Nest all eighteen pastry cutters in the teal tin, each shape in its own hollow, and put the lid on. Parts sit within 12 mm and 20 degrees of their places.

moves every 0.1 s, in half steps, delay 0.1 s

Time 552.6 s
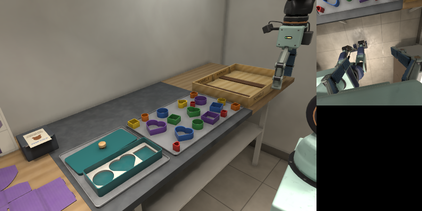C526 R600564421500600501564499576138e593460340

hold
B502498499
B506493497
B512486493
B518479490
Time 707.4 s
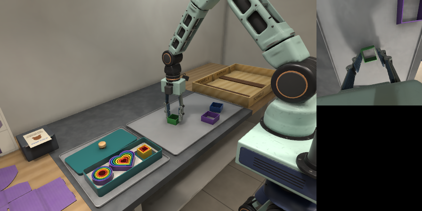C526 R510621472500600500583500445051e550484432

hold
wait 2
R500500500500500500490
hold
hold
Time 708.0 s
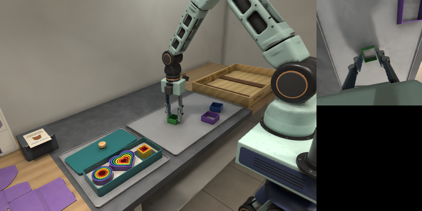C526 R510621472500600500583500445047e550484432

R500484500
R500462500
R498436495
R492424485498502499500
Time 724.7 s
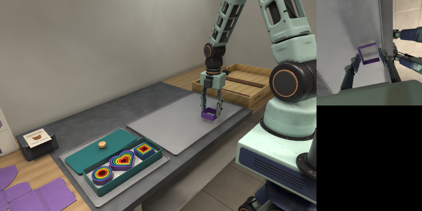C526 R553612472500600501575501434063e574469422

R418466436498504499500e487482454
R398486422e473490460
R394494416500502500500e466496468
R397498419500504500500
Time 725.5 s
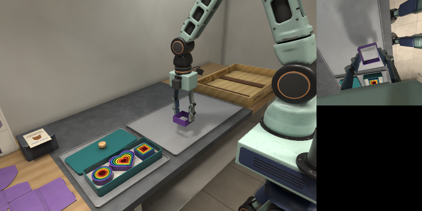C526 R516604442501600501572500430063e562467409

R396502421499504502500
R399504423499504502500
R400508421499504502500
R415516433499504502500
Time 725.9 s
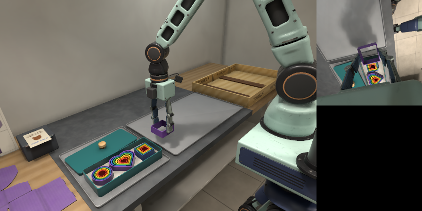C526 R493605424500600500569500428063e550471405

R432524447499504502500
R457526468
R480524486
R495514497
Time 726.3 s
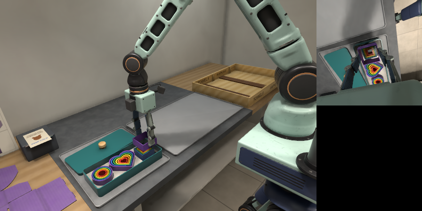C526 R478610412500600500567500426063e538478401

R500506500500500500500
hold
hold
R500502500500502500500
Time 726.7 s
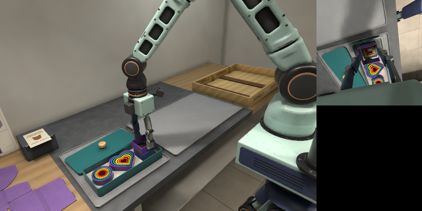C526 R478611412500600500567500426063e538478401

R500508500500504500500
R500518500
R499524502
R502528501e488514512
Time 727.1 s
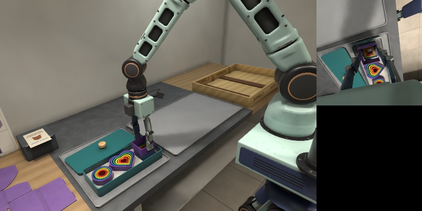C526 R478614412500600500566500425063e536480402

R502530501500498500500
R500526500
R500518500
R500508500
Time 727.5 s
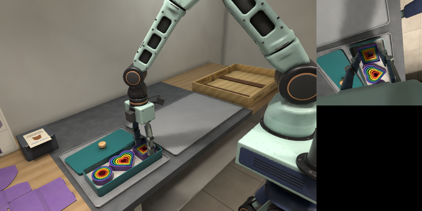C526 R478620412501600500566500425063e533483403

hold
hold
R500502500500500500512
hold
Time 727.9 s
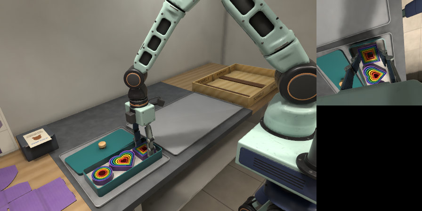C526 R478620412500600500566500425063e533482403

hold
hold
R500494500
R500486500
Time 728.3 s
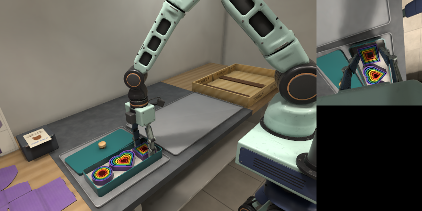C526 R478621412500600500566500425075e533483404

R500476500500496500500
R498466499500490500500
R488462503500478500468
R467460509500460500500
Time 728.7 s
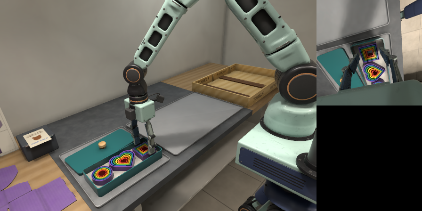C526 R478616412500600500569500428075e536480403

R447468514500444500500
R431480520498436499500
R422490520498432499500
R418494523500430500500
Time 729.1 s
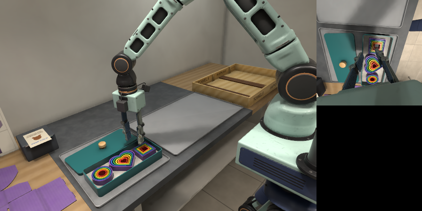C526 R465608415500600500594500465043e532485409

R419498521500432500500
R420502519499432502500
R425504517499430502500
R435506515499430502500
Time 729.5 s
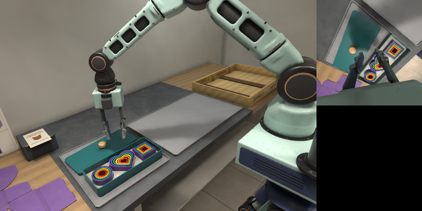C526 R449608419501600500599499510043e525494413

R447506514499434502500
R459508511501440503500e480542519
R470508508501450503500
R482510505499466502500
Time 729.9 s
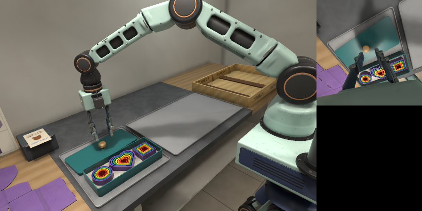C526 R437609422501600500580500560043e518508418

R490508502500482500500
R497504501502492501500
hold
hold
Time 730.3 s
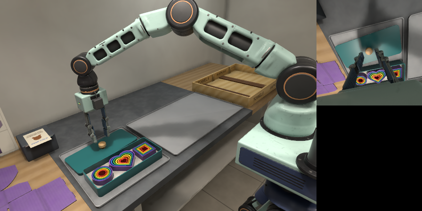C526 R435611423500600500572500570043e517509419

hold
R498508499
R496516500
R496522500
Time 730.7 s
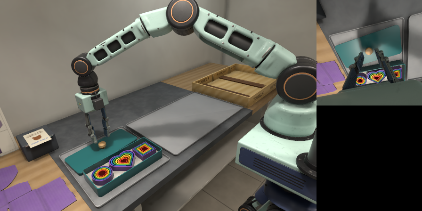C526 R435611423500600500572500570043e517509418

R500526500
R500526500
R500526500
R500522500
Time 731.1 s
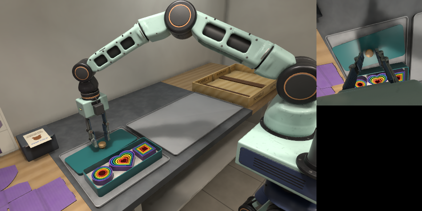C526 R434616423500600500572500570043e515512419

R500518500500500500475
R500510500
R500506500
hold
